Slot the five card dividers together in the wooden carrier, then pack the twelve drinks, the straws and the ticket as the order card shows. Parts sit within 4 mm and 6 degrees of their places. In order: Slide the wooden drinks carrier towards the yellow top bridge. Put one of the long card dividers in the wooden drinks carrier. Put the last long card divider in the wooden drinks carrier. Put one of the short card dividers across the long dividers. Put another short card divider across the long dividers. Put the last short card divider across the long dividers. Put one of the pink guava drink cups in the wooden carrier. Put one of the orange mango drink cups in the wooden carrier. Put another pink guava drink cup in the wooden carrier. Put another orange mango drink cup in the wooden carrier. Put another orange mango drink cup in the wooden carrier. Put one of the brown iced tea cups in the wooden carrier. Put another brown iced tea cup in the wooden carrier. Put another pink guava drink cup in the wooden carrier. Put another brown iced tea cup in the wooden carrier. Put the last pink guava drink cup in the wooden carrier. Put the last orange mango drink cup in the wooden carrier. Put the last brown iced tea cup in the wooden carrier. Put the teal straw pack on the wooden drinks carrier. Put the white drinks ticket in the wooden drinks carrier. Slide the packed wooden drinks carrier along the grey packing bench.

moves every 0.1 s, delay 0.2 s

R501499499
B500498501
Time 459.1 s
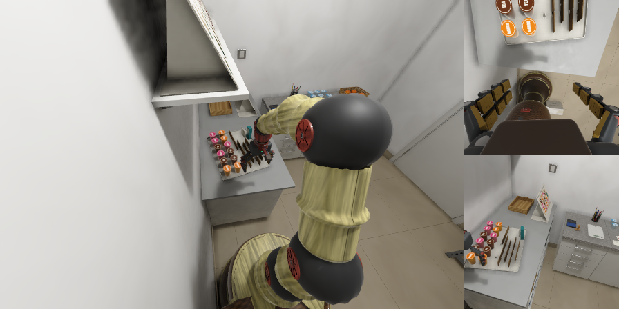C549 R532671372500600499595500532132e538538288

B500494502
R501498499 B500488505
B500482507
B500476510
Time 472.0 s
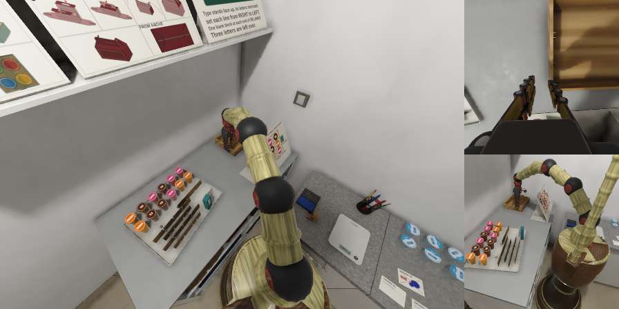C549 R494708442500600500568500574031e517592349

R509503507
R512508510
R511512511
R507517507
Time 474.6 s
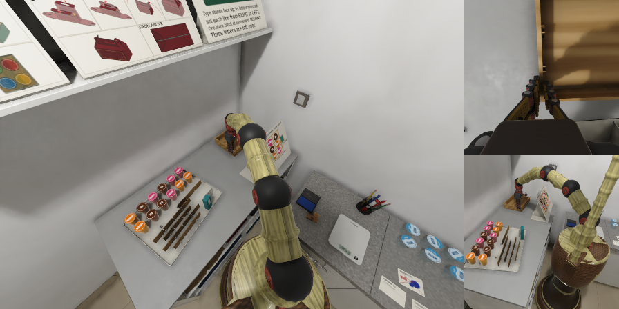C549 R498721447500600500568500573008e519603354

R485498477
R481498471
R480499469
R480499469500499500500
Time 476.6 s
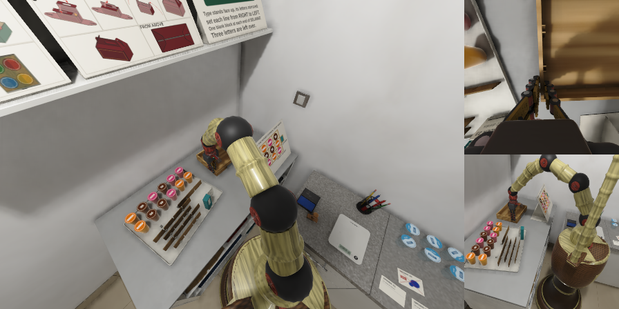C549 R467721401500600500568500573015e502579332

hold
hold
hold
hold
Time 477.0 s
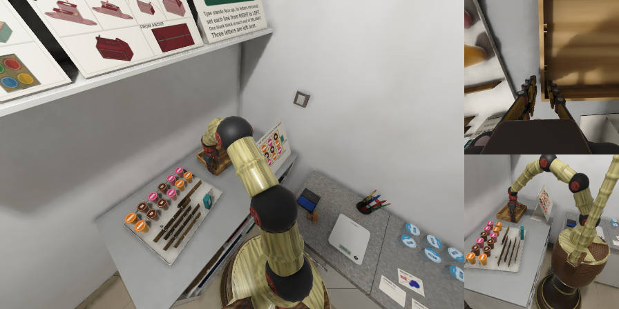C549 R467721401500600500568500574024e502579332

hold
R501490499
R500479498500501500491
R498463494500503500500
R495454488500505500500
R488451479500510500500
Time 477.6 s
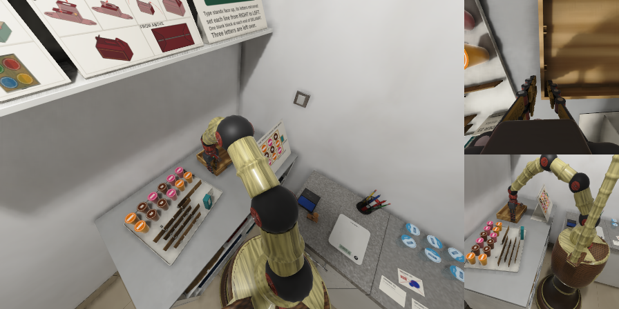C549 R467717401500600500568500573024e503576330

R482456470500514500500
R477468463499518500500
R475480459499520500500
R474492458499520500500
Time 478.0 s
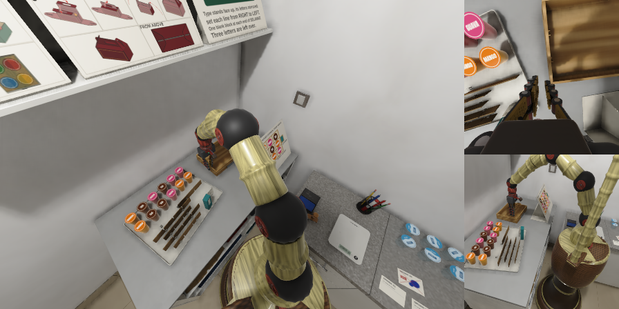C549 R461698392500600501579500562015e504562317

R474497458499520500500
R475501458499520501500
R475502458499521501500
R475502457499521501500
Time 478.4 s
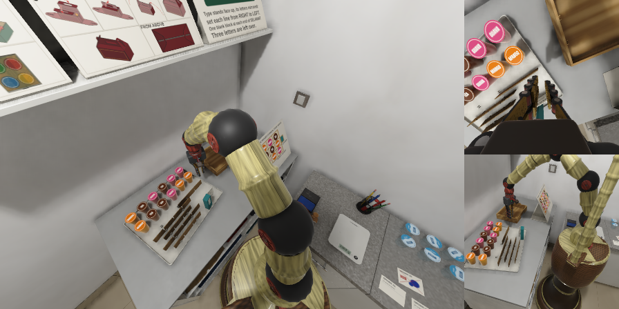C549 R450695375501600501593499536015e500558308

R475501458499520501500
R475502458499520501500
R475503457499520500500
R474503458499520500500
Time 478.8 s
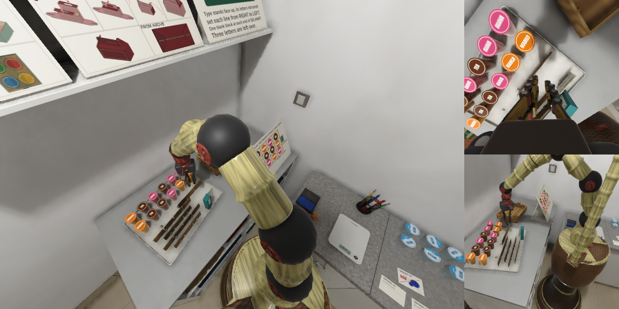C549 R441696360500600501599500511015e497557302

R474502458500520501500
R475502458500521501500
R476503458499521501500
R476505460499520501500
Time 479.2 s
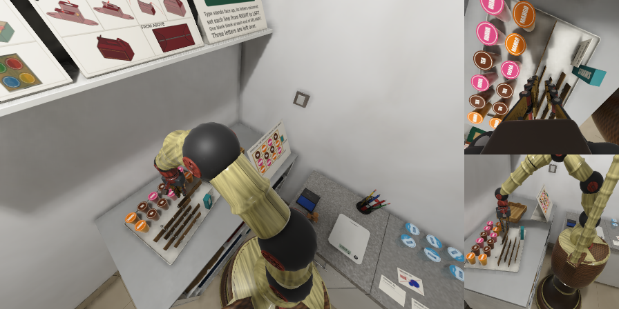C549 R430698343501600501598499482015e491556295

R478506463499518501500
R483507472499513501500
R490507481499509501500
R496504491
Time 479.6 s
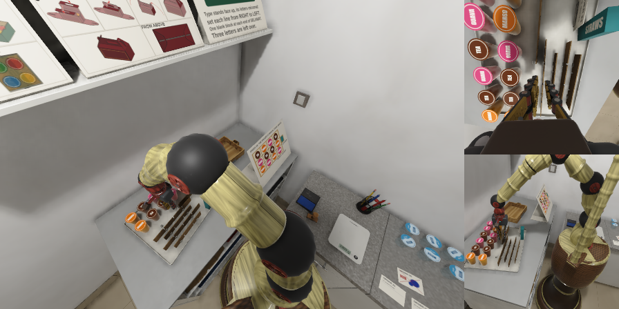C549 R420700327501600501589500455015e486557288

hold
hold
R502498499500500500500
hold
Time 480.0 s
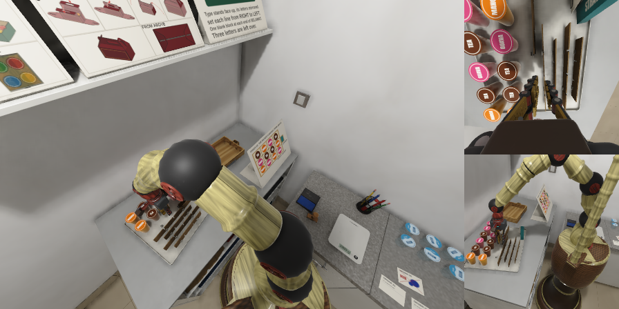C549 R417703322500600500586500448015e484558287

hold
R504503499
R507509499
R508516499
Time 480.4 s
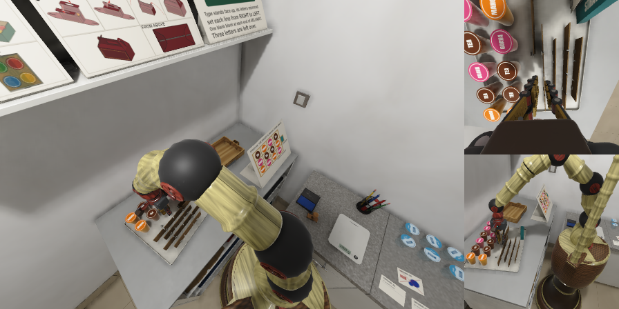C549 R417703322500600500586500448015e484559287

R505520500
R503527499
R502532499
R502529499
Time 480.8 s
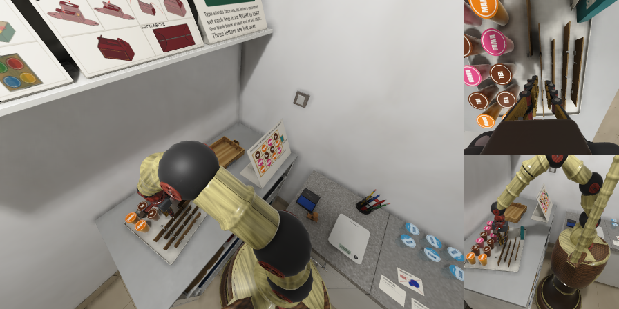C549 R419709322500600500586500448015e481561288

R501520500
R501509500
hold
R501498499
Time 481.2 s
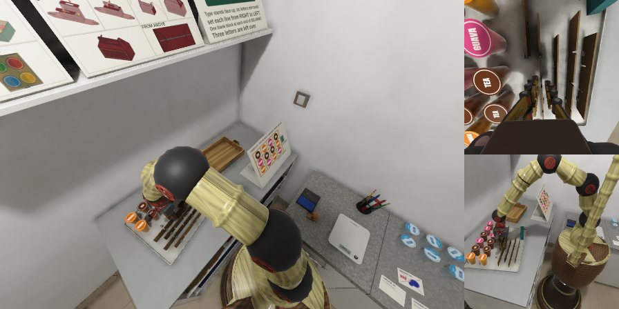C549 R420722322501600500586499448015e476568291

R501498499500500500485
hold
hold
hold
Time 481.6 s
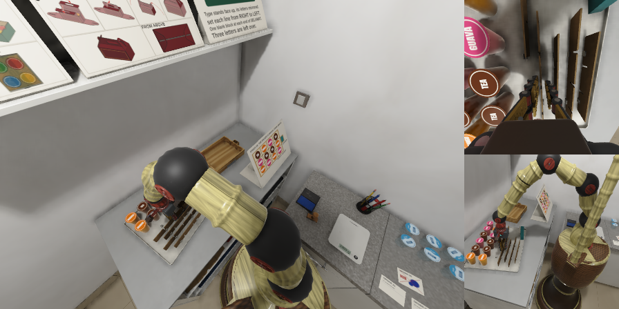C549 R419722322500600500586500448015e476568291

hold
hold
hold
hold
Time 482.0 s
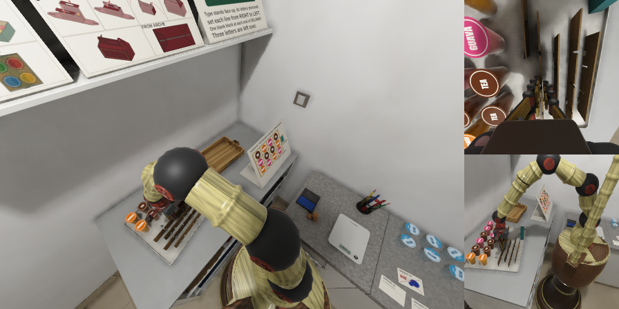C549 R419722322500600500586499448003e476568291

hold
hold
hold
hold
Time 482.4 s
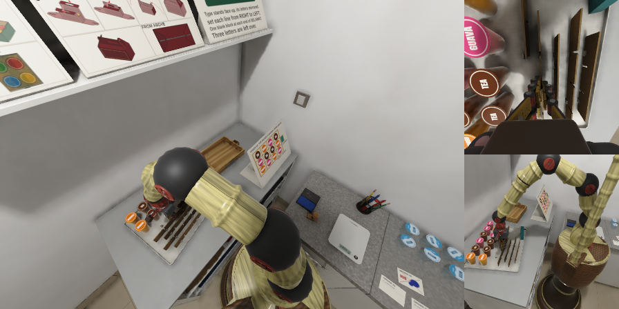C549 R419722322500600500586500448002e476568291

R501494499
R501489499
R502485500
R503484503
R508482513500501500500
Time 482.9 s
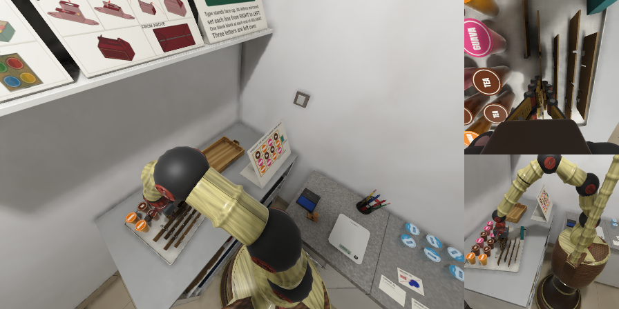C549 R419720322500600500586500448002e477567291

R512481526
R518481539500502500500
R521483548501503499500
R523486551501503499500
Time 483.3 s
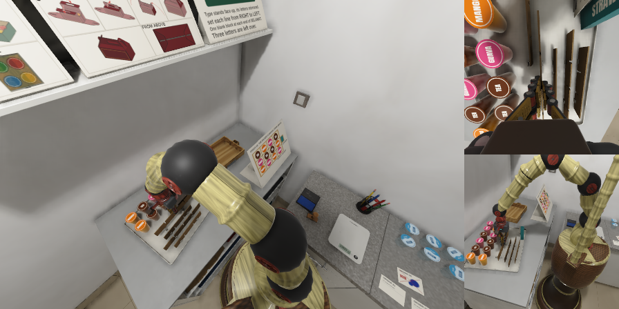C549 R423713329500600500585500448002e481564292

R524488552501502499500
R524489551501502499500
R524490552502503499500
R524491551502503499500
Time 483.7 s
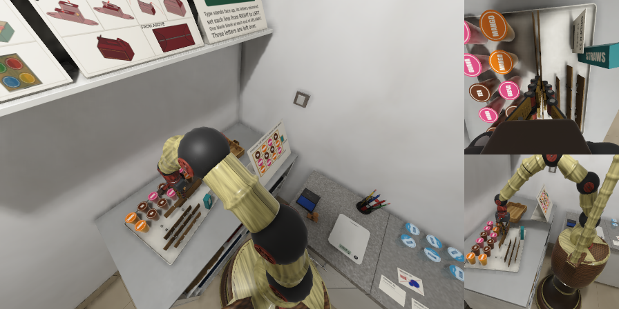C549 R432707353501600500583499444002e488563303

R524491552502503500500
R524490552
R524491552501502499500
R524491552501503499500
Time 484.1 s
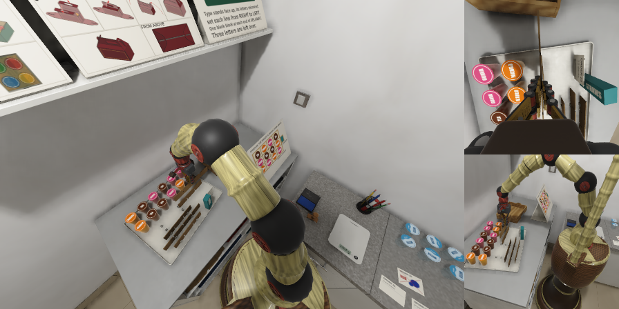C549 R440705372501600501581500441002e492565310

R524491552501503499500
R524490552502503499500
R524490552
R524490551501503499500
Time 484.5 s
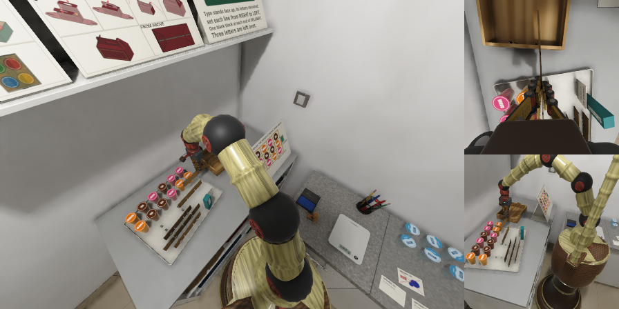C549 R450702393502600501578499438002e496569320

R523491551501503500500
R523492552501503500500
R524493552502502500500
R524495552502502499500
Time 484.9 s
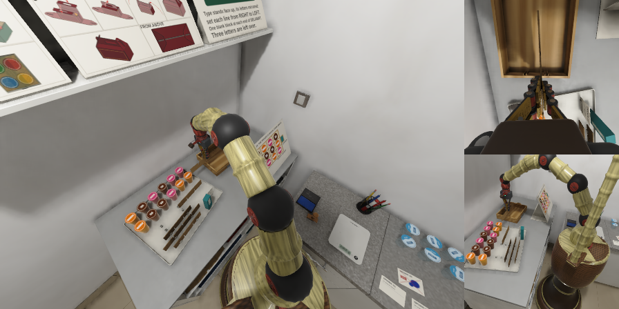C549 R460698417503600501576499435002e501578333

R524498550502503499500
R522506547
R520513542501502500500
R514517527
